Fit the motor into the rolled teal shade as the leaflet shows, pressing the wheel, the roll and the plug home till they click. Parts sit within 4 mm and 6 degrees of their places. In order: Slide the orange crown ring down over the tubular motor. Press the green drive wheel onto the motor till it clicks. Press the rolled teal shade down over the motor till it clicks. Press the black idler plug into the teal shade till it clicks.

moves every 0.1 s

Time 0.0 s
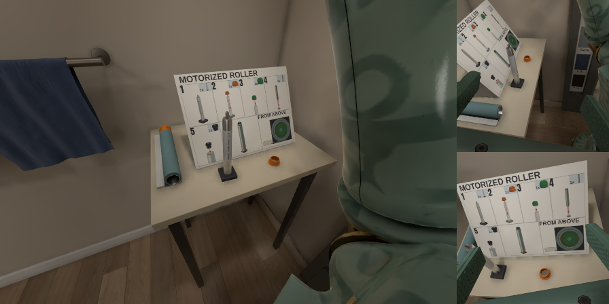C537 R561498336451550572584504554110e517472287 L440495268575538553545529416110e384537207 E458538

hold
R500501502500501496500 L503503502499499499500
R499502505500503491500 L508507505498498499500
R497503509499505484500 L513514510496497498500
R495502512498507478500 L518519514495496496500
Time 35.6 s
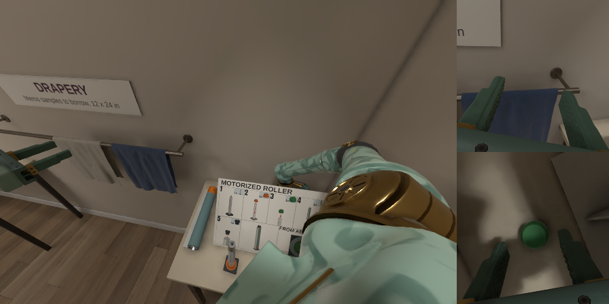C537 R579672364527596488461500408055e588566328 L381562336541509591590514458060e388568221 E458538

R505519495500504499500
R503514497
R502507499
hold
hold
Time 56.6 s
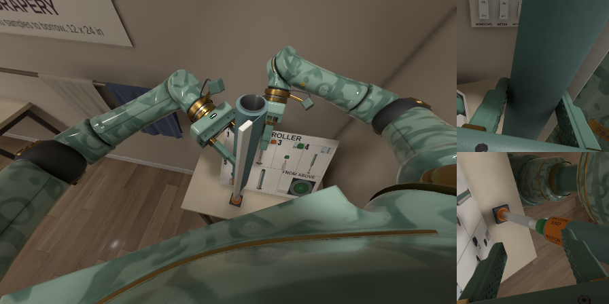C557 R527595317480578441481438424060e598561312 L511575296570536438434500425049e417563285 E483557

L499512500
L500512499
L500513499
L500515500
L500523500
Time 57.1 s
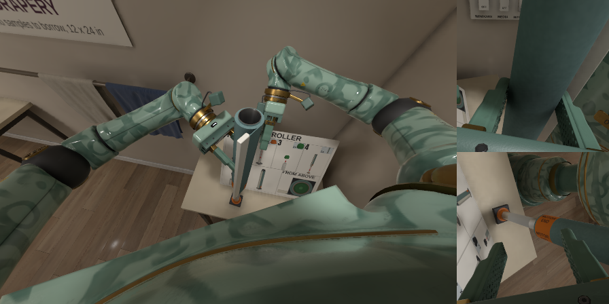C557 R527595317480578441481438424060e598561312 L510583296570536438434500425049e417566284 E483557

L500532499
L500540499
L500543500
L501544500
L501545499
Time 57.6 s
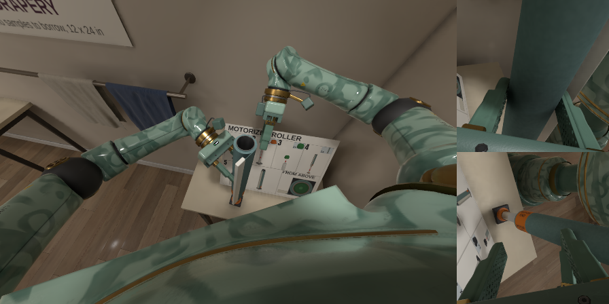C557 R527595317480578441481438424060e599561312 L510603296570536438433500425049e421573281 E483557

L500545499
L500543500
L500535500
L500526499
L500519499
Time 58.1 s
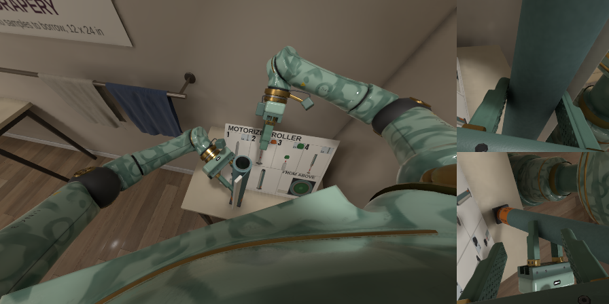C557 R527595317480578441481438424060e598561312 L510624296570536438433500425049e428580278 E483557

L501514499
L501511500
L500508500
L499506499
hold
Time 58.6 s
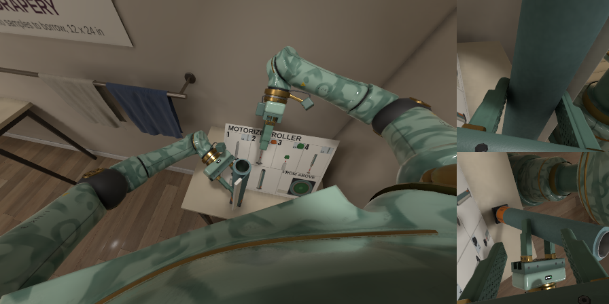C557 R527595317480578441481438424060e599561312 L510628297570536438433500425049e431581279 E483557

L500506499
hold
L500507499
L500509499
L500512499
hold
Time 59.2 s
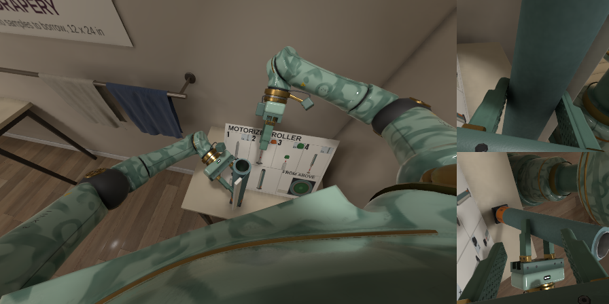C557 R527595317480578441481438424060e599561312 L511628297570534437433500425050e432581279 E483557

hold
hold
L500506499
L500502500502500502529
L500501500
L500500500
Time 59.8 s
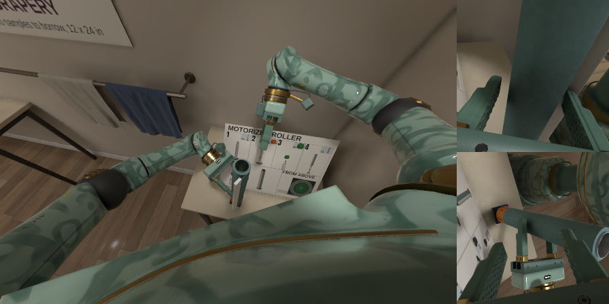C557 R527595317480578441481438424060e598561312 L510628296570535438433500425079e431581278 E483557

hold
R498500501
R492500512502503497500 L498498502
R484501525504506494500 L495496504
R475502539506509489500 L491494506
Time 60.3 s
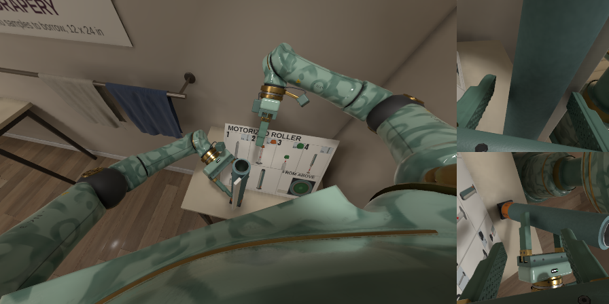C557 R524595322481580443475440424060e594560315 L509627297570536438433500425078e430580279 E483557

R469503548507512485500 L489493507
R471503549507513483500 L489494508501499501500
R475504547507513482500e449485519 L489495507
R479507548510513480500e445485515 L489496506
R481510548512513478500e440485511 L489497506500499500500
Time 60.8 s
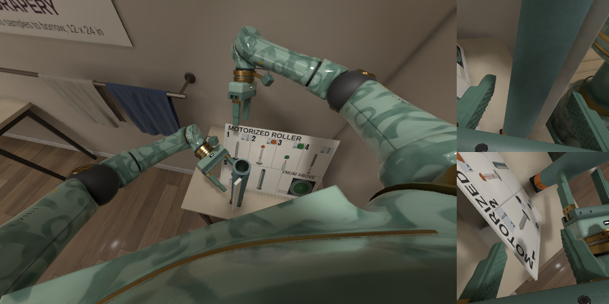C557 R511599347497589455443461427060e568553327 L504625301570537439434500425078e427577280 E483557

R486513547515511478500 L488498507500498501500
R492515542517508479500 L487498507
R499516538520505481500 L488498506500499501500
R504518536521502482500 L489499505501499501500
R509522535524498483500 L488500505501499501500
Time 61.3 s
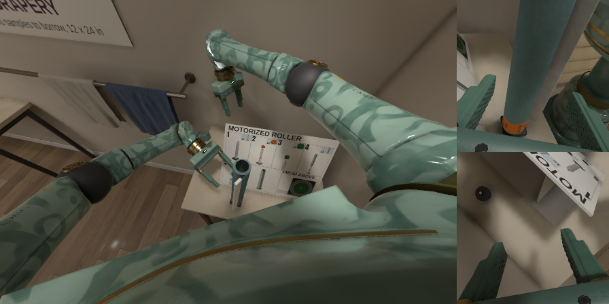C557 R508607368526594480428506431060e543549327 L498624305571539441436500423078e423576280 E483557

R514526535527494485500 L486500506501499501500
R521529532528488489500 L485501507500498501500
R527531528526484493500 L486500507500498501500
R531530520522480499500 L487500505501498501500
R532527512517477504500 L488500504
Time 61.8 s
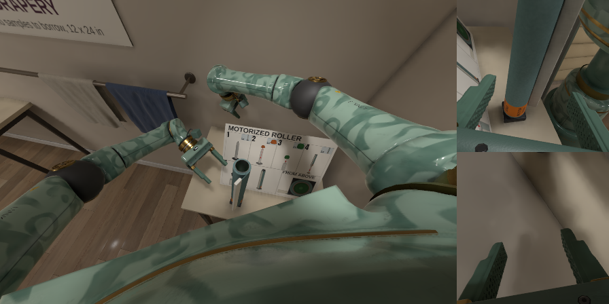C557 R519622383541587529447548431060e554558325 L490624308572541444439499421078e420574280 E483557

R530523504511476508500 L489500504501499501500
R528521499507477510500 L490500503
R528519495503478510500 L491500503500499501500
R528520493500479511500 L491500503500499501500
R529521490496480512500 L491499503
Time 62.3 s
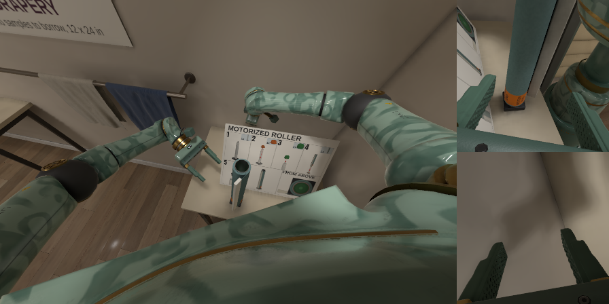C557 R534633383509586551469551420060e586562318 L485624310572542445440499420078e417573280 E483557

R529523487493480512500 L492499503
R528523485489482511500 L493499502500499501500
R527524484487485509500 L493499502
R524522485485489507500 L493499502
R523522485483491506500 L493499502501500500500
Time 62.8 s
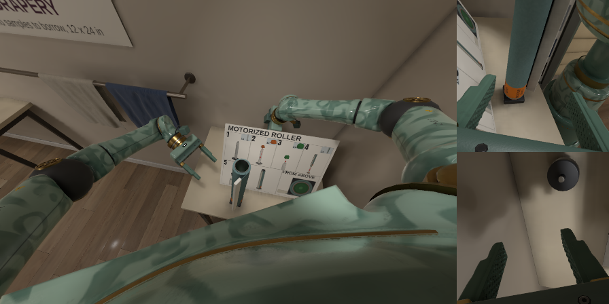C557 R549644376481592533486531406060e601560310 L481624312572543446441499419078e416572280 E483557

R521521485482493504500 L494499501
R518520485482494502500 L495499501
R514517487484496501500 L496499501
R510513490487497501500 L497499501
R505507494
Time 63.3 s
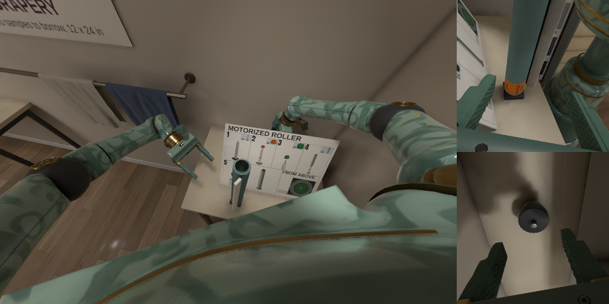C557 R558654370474596503494502400060e598564311 L478623313573543447441499419078e415571280 E483557

R502501498498500500500
hold
R500499500
hold
hold
L499499500
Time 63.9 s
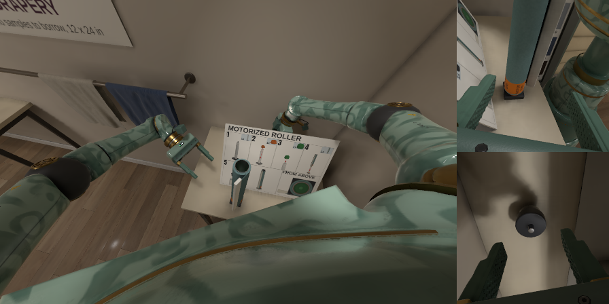C557 R558654369474597502494500400060e597564312 L478623313572543446441499419078e415571280 E483557

hold
hold
hold
R497508501500498499500
R494516502499495498500 L500500499
R492522501499493497500
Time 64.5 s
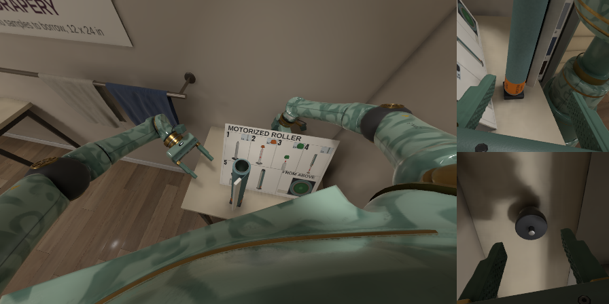C557 R557658370475597500497500400060e593567313 L478623313572544447441499419078e415571280 E483557

R493524501500493497500
R495521500501496497500
R497516500501498498500
R498508500
R499502500500500500500
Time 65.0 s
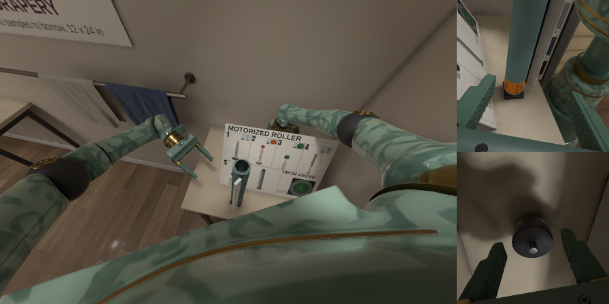C557 R554667370479598499504500400060e584573314 L478623313572543447441499419078e415571280 E483557

R500499500
hold
R501500499500500500460
R501500500500500500460
R500499500500500500460
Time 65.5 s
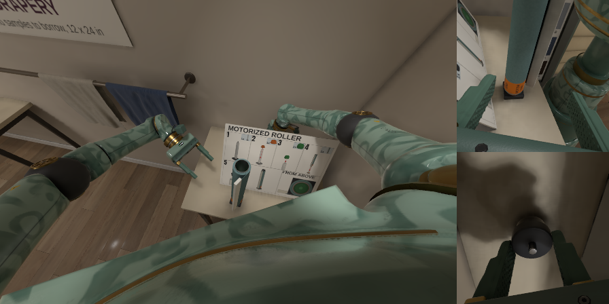C557 R555667370479598499504499400040e584573314 L478623313572543446441499419078e415571280 E483557

R499499500500500500490
R500499499500500500490
R500499499500500500490
hold
R500500500
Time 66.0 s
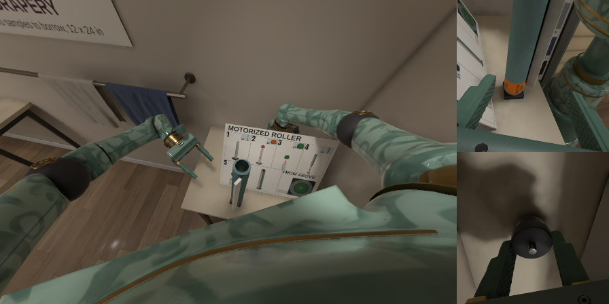C557 R554667370479598498504499400040e584573314 L478623313572543446441499419078e415571280 E483557

hold
hold
hold
R500493500
R499486499501499500500e512488502
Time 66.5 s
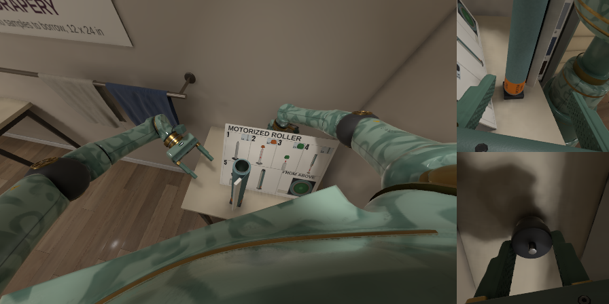C557 R554667370479598498504499400040e584572314 L478623313572543446441499419078e415571280 E483557

R495476497502497499500
R490467495502495497500
R482461494503491496500
R475458492505487495500
R471457492505485495500
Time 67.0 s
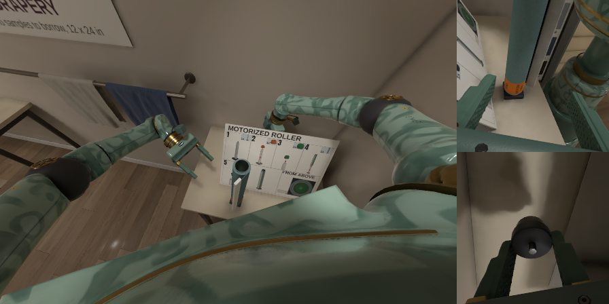C557 R547650368484599502517505402040e593561315 L478623313572543446441499419078e415571280 E483557

R472459493503485495500
R476462495501486496500
R481465496500488498500
R485466498498489499500e494483508
R488464498497489499500e494481508
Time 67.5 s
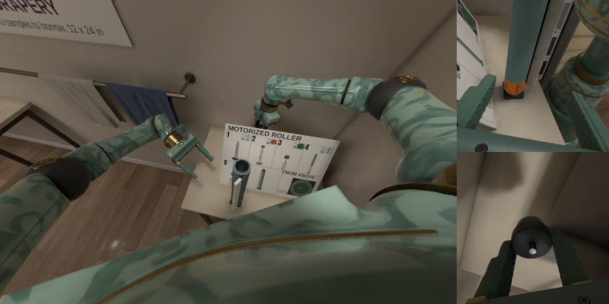C557 R535630366489599501540505409040e592552319 L478623313572543446441499419078e415571280 E483557

R488456496495488500500
R487449493493486501500
R487450488493486501500
R487456482494486501500
R487465477496488501500
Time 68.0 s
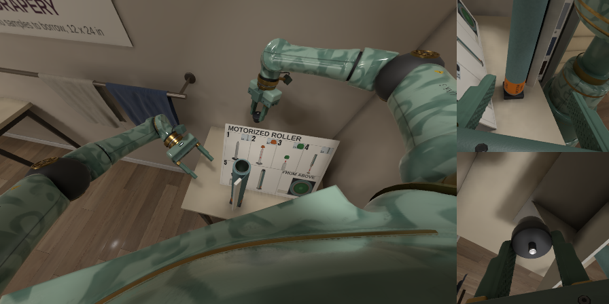C557 R529607361489599489561498421040e590542322 L478623313572543446441499419078e415571280 E483557

R487472474497489501500
R487477472498490501500
R487479469499490501500
R485480463500489501500
R483479458500487502500
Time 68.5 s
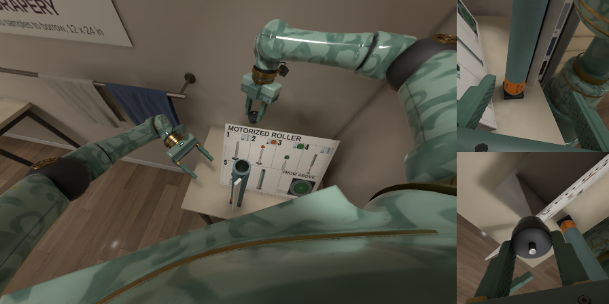C557 R521594345490598485575498434040e591536322 L478623313572543446441499419078e415571280 E483557

R481478452499486502500
R481479449499486501500
R482479447498485501500
R484480447497485501500
R487482450498486501500
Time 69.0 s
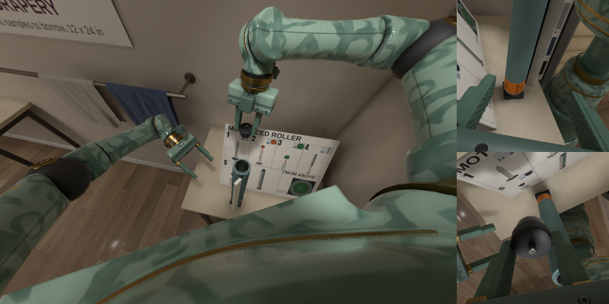C557 R512583320492598481590499456040e588530323 L478623313572543446441499419078e415571280 E483557

R489486454498488501500
R491488458498489501500
R492490463499491501500
R494493469500493501500
R496495475501494500500
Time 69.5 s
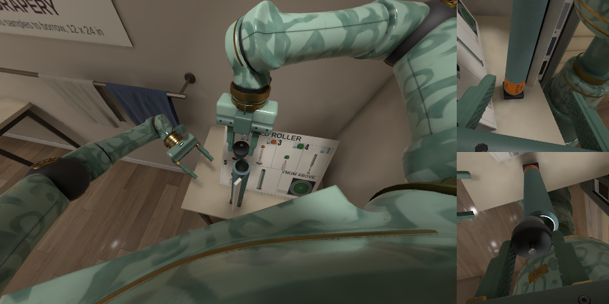C557 R508577299494598479596500473040e581525326 L478623313572543446441499419078e415571280 E483557

R498497485
hold
hold
hold
hold
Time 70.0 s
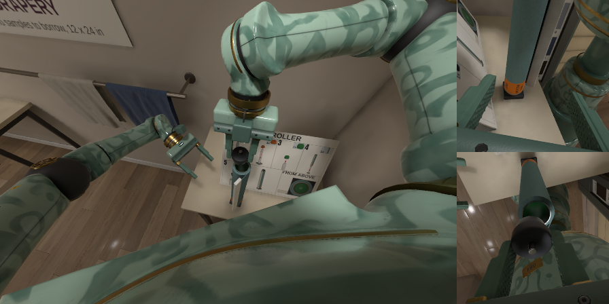C557 R507576296495598479597500476040e579524326 L478623313572543446441499419078e415571280 E483557

R503504498
R506510497
R505513498
R503513499
R501513499
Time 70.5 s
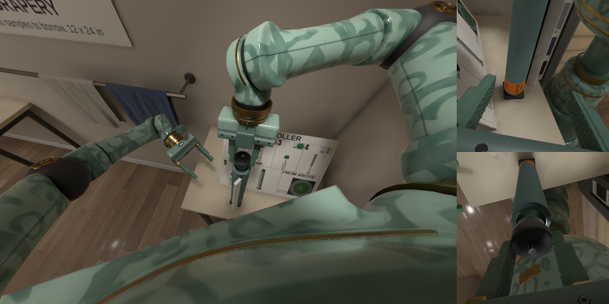C557 R509581295495598479597500476040e581528326 L478623313572543447441499419078e415571280 E483557

R500512499
R500511499
R500511499500499501500
R500511500
R500510500
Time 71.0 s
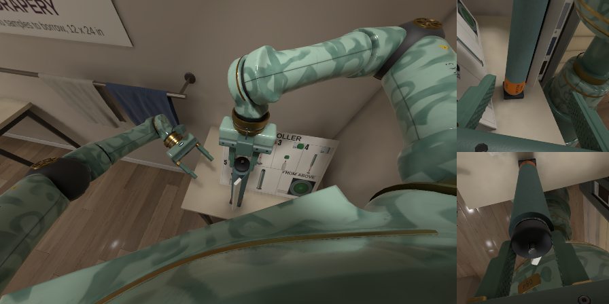C557 R509587295495598479597500477040e581533326 L478623313572543447441499419078e415571280 E483557

R500509499
R500511499
hold
R500510500
hold
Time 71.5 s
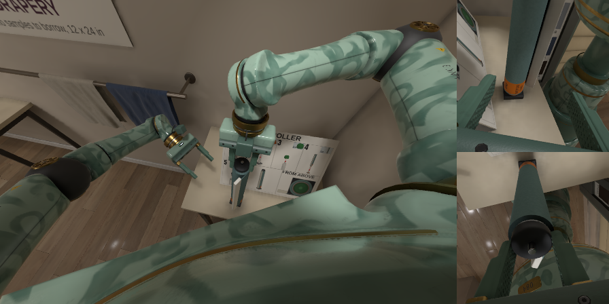C557 R509588295494598479597501477040e581533326 L478623313572543447441499419078e415571280 E483557

hold
R500505499
R499500499500500500524
hold
R499499499
hold
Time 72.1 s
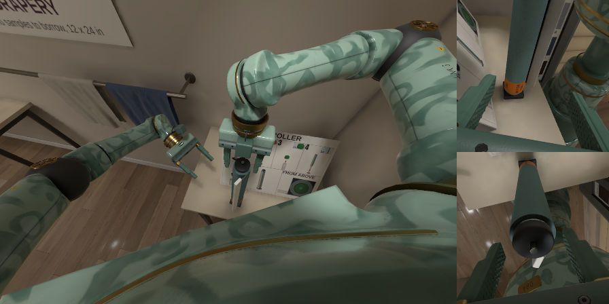C557 R509588295495598479597500477064e581533326 L478623313572543446441499419078e415571280 E483557

R501498500
R501494501
R500489501
R500482502
R500478502
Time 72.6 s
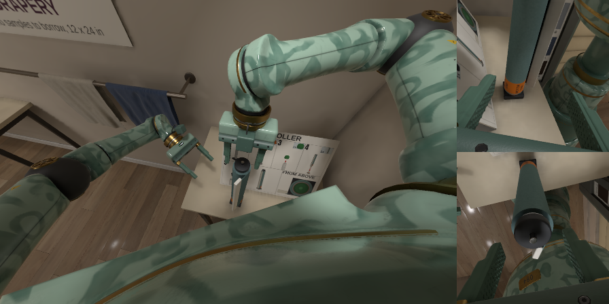C557 R509583296494598479597501477064e581530326 L478623313572543446441499419078e415571280 E483557

R498474501498501502500
R496472499497501503500
R496471499499501503500
R498473500501501503500
R499483500
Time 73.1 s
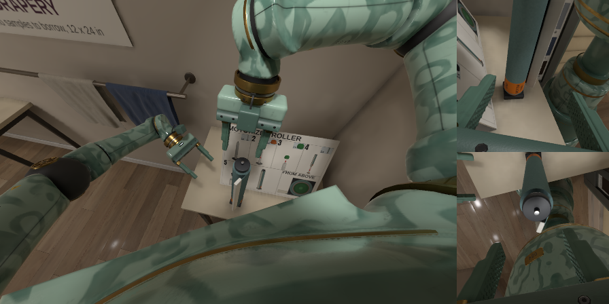C557 R507569296489597479597505475064e583521324 L478623313572543446441499419078e415571280 E483557

hold
hold
hold
R500500499
hold
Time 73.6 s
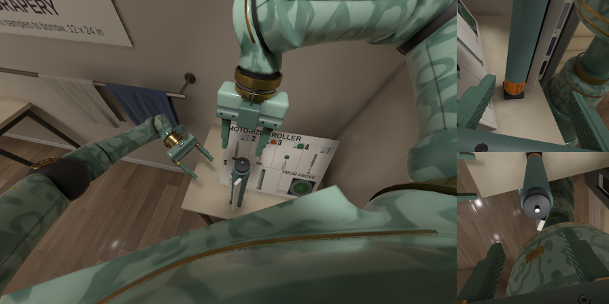C557 R507568296489597478597505475064e583520324 L478623313572543446441499419078e415571280 E483557

hold
R500500499
hold
hold
hold
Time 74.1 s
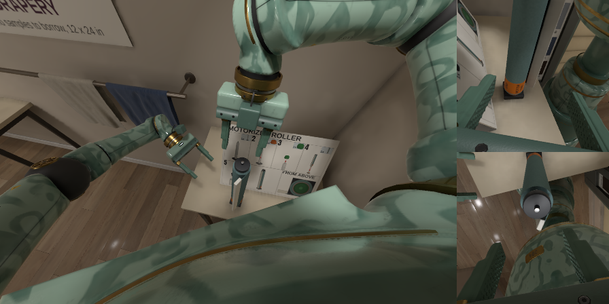C557 R507568296489597478597505475064e583520324 L478623313572543446441499419078e415571280 E483557

hold
R500500500
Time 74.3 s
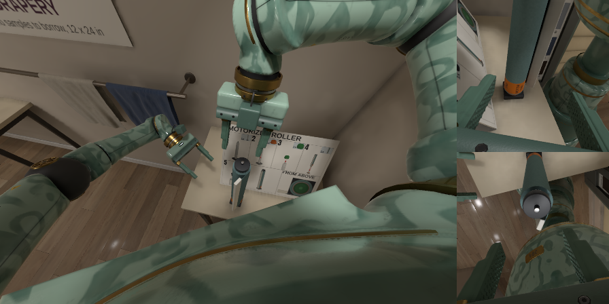C557 R507568296489597478597505475064e583520324 L478623313572543446441499419078e415571280 E483557

done
